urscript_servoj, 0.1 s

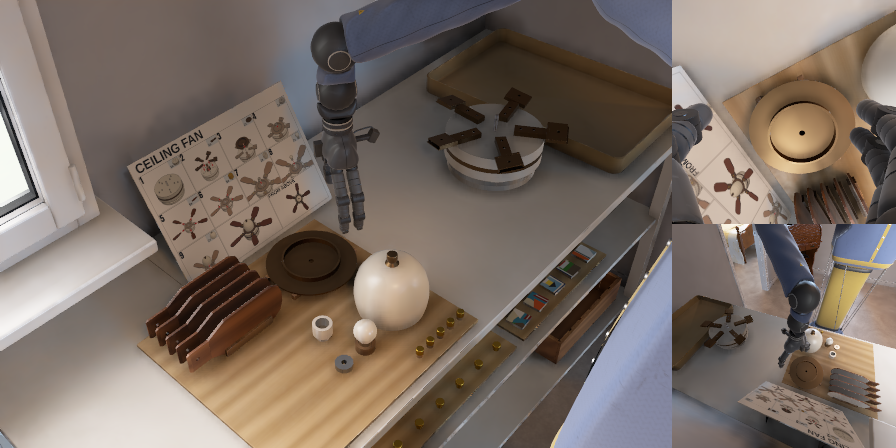R joints 94 30 -116 82 -67 7 -7, 866 -220 946, -1 0 -100, -86 51 1, 138, tips 0 -81 176, 15 79 178, -15 80 178. Torso joints 849. Base. Camera -21 677 1996, 53 -53 -66, -72 -69 -3
servoj([1.6399, 0.5253, -2.0255, 1.4359, -1.1637, 0.1177, -0.1206])
rq_move(24)
set_thumb([0.000, -0.081, 0.176])
set_index([0.015, 0.079, 0.178])
set_middle([-0.015, 0.080, 0.178])
set_torso([0.849])
set_base([0.000, 0.000, 0.0000])

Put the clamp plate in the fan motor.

servoj([1.6226, 0.4394, -2.0219, 1.4000, -1.1568, 0.1221, -0.1538])
